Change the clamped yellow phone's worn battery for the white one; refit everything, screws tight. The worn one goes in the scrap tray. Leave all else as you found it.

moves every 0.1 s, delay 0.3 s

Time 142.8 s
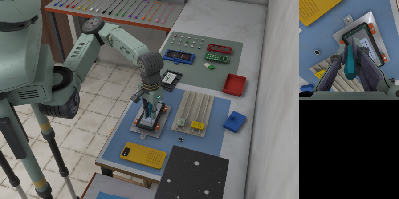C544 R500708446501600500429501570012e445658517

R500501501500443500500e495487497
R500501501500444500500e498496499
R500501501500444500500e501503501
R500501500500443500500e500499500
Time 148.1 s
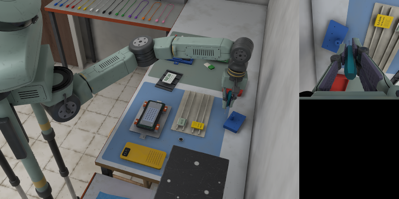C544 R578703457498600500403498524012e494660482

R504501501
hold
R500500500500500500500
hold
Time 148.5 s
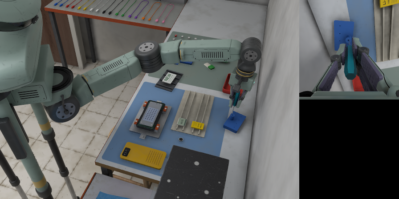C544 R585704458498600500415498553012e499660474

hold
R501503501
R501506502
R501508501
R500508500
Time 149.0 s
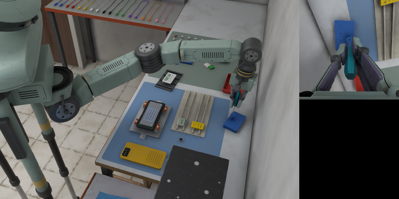C544 R585705458498600500416499554012e499661474

R500508500
R500507501
hold
R500501500
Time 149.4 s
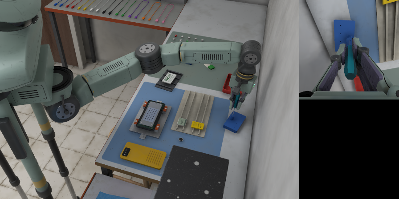C544 R586707458498600500416499554012e499662475

hold
hold
R500503500
R500507500
R500513500
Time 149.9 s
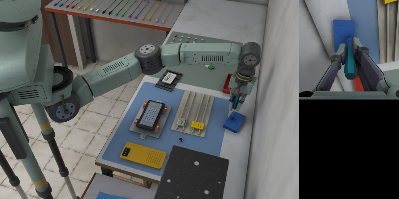C544 R586709459498600500416499554012e499663475

R500515500
R500513500
R500509500
hold
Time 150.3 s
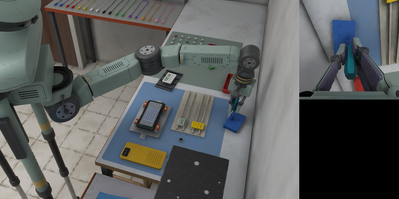C544 R586713459498600500416499554012e499664476

hold
hold
hold
R500500500500501500524
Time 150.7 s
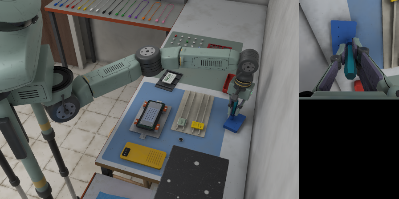C544 R586716459498600500416499554012e499666476

hold
hold
hold
hold
hold
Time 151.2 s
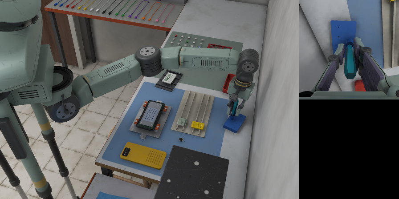C544 R586716459498600500417499555022e499666476

hold
hold
hold
R497499495
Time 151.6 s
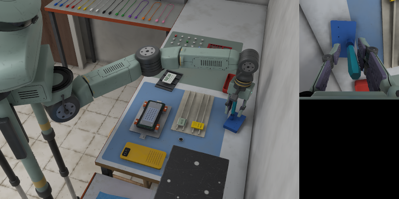C544 R586716459498600500416499555036e499666476

R493497490
R488494482
R484492477
R485488477
R488483484
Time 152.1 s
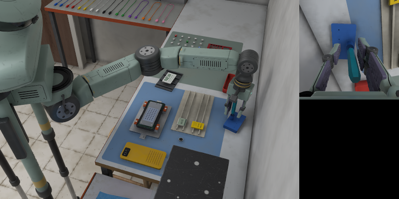C544 R584715456498600500417499555036e498666478

R489471489
R486460493499502500540
R478456498499504500540e486474510
R470461505500506499540e478472519
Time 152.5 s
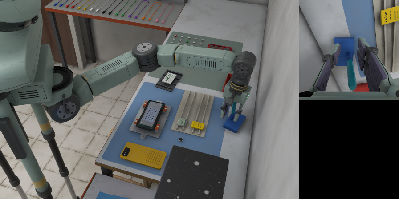C544 R578710448498600500416499555036e496663480

R463472513500509500540e471479527
R460482519500510500540
R464490520500509500540
R471493517500508500540
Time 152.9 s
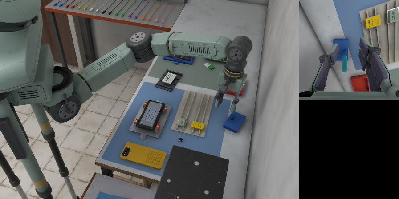C544 R567692448500600500420500561051e487651488

R480496511500506501537
R488498507500504501500
R495499503
R498500501
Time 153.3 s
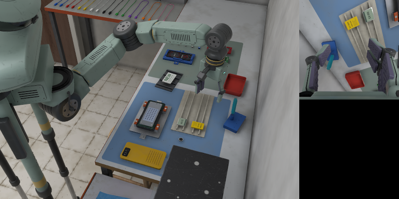C544 R553687455501600500429501570086e476650498

hold
hold
B499501500
B493504500
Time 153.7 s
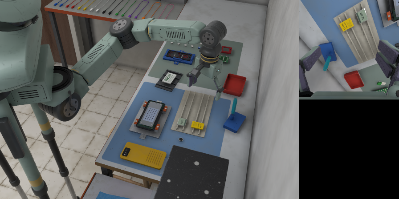C544 R551687456501600500431500572110e475650499

B482510500
B469517500
B458524500
B451528500
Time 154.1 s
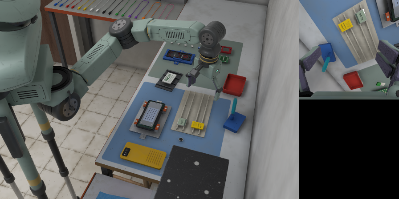C544 R549687457500600500430500572110e474650499

B448530501
B447530501
B449529500
B456525500
